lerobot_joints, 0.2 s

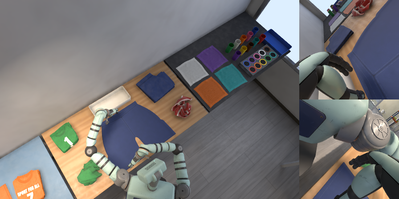R joints 114 11 -51 100 -98 95 124, 275 164 932, 0 0 -100, -79 61 0, 81, tips 13 -10 103, 18 89 104, 3 90 105. L joints 84 90 -42 74 137 -90 -4, 624 431 933, 0 0 -100, -79 61 0, 45, tips 13 -11 104, 18 -68 105, 4 -68 105. Torso joints 83. Base. Camera 87 105 2662, 40 3 -92, 20 -98 5
{"right_j1.pos": 113.5, "right_j2.pos": 11.5, "right_j3.pos": -50.8, "right_j4.pos": 100.2, "right_j5.pos": -97.6, "right_j6.pos": 95.5, "right_j7.pos": 123.9, "right_grip.pos": 100, "right_thumb_x.pos": 12.6, "right_thumb_y.pos": -10.3, "right_thumb_z.pos": 103.3, "right_index_x.pos": 17.8, "right_index_y.pos": 89.0, "right_index_z.pos": 104.3, "right_middle_x.pos": 3.4, "right_middle_y.pos": 89.6, "right_middle_z.pos": 105.3, "left_j1.pos": 83.8, "left_j2.pos": 90.0, "left_j3.pos": -42.1, "left_j4.pos": 74.1, "left_j5.pos": 137.4, "left_j6.pos": -89.7, "left_j7.pos": -3.5, "left_grip.pos": 55, "left_thumb_x.pos": 13.0, "left_thumb_y.pos": -10.8, "left_thumb_z.pos": 104.3, "left_index_x.pos": 17.7, "left_index_y.pos": -68.0, "left_index_z.pos": 105.4, "left_middle_x.pos": 3.6, "left_middle_y.pos": -67.8, "left_middle_z.pos": 105.3, "t1.pos": 83.2, "forward.pos": 0.0, "left.pos": 0.0, "turn_left.pos": 0.0}

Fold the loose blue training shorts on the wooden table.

{"right_j1.pos": 113.4, "right_j2.pos": 11.6, "right_j3.pos": -50.8, "right_j4.pos": 100.4, "right_j5.pos": -97.6, "right_j6.pos": 95.5, "right_j7.pos": 123.9, "right_grip.pos": 100, "right_thumb_x.pos": 12.6, "right_thumb_y.pos": -10.3, "right_thumb_z.pos": 103.3, "right_index_x.pos": 17.8, "right_index_y.pos": 89.0, "right_index_z.pos": 104.3, "right_middle_x.pos": 3.4, "right_middle_y.pos": 89.6, "right_middle_z.pos": 105.3, "left_j1.pos": 83.9, "left_j2.pos": 89.9, "left_j3.pos": -42.1, "left_j4.pos": 74.2, "left_j5.pos": 137.3, "left_j6.pos": -89.8, "left_j7.pos": -3.3, "left_grip.pos": 56, "left_thumb_x.pos": 13.1, "left_thumb_y.pos": -10.5, "left_thumb_z.pos": 104.3, "left_index_x.pos": 17.7, "left_index_y.pos": -67.5, "left_index_z.pos": 105.6, "left_middle_x.pos": 3.6, "left_middle_y.pos": -68.0, "left_middle_z.pos": 105.3, "t1.pos": 83.2, "forward.pos": -15.8, "left.pos": 40.5, "turn_left.pos": -1.2}
